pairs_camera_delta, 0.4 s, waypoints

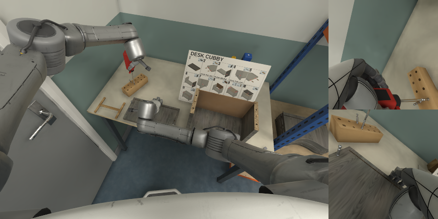R -67 30 903, -1 58 81, 26 -78 56, 104, tips 6 -37 116, 25 137 117, 7 136 118, -11 135 116. L -180 -247 853, -52 35 78, -30 77 -55, 36, tips 14 -24 134, 24 -76 136, 7 -75 135, -10 -73 131. Base. Head -5 56. Camera 1572, 0 -56 -83

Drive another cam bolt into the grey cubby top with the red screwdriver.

R: position x=+0 y=+1 z=+2 rotation rx=+0.8 ry=+0.2 rz=-0.1 thumb thumb_x=-1 thumb_y=+8 thumb_z=+5 index index_x=+0 index_y=-1 index_z=+1 middle middle_x=+0 middle_y=-1 middle_z=+1 ring ring_x=-1 ring_y=-1 ring_z=+1 | L: position x=+0 y=-1 z=-2 rotation rx=-0.1 ry=+0.2 rz=-0.1 grip=-15 thumb thumb_x=+14 thumb_y=-51 thumb_z=-24 index index_x=-2 index_y=+31 index_z=-12 middle middle_x=-1 middle_y=+12 middle_z=-4 ring ring_x=+0 ring_y=+8 ring_z=-3
